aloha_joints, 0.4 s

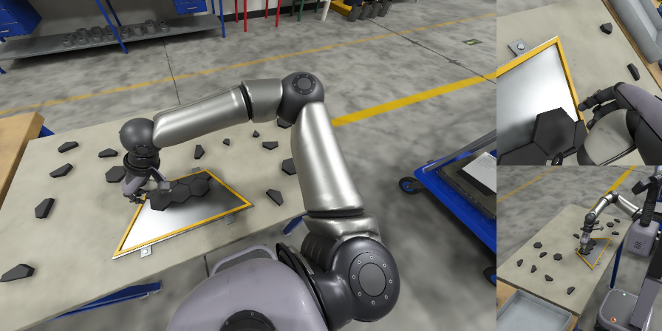R joints 110 15 81 105 -70 -53 -5, 361 151 52, 0 -15 -99, -1 99 -15, 45, tips 13 0 104, 12 78 106, 5 36 62, -8 34 56. Torso joints 673. Base. Head -21 58. Camera 115 -26 471, 50 -19 -85, -36 -93 0
[1.920, 0.269, 1.406, 1.837, -1.217, -0.930, -0.081, 0.56, 0.013, 0.000, 0.104, 0.012, 0.078, 0.106, 0.005, 0.036, 0.062, -0.008, 0.034, 0.056, 0.673, 0.000, 0.000, 0.000, -0.363, 1.011]

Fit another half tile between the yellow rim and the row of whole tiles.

[1.918, 0.262, 1.406, 1.830, -1.217, -0.931, -0.082, 0.56, 0.013, 0.000, 0.104, 0.012, 0.078, 0.106, 0.005, 0.036, 0.062, -0.008, 0.034, 0.056, 0.673, 0.018, 0.026, 0.096, -0.362, 1.009]
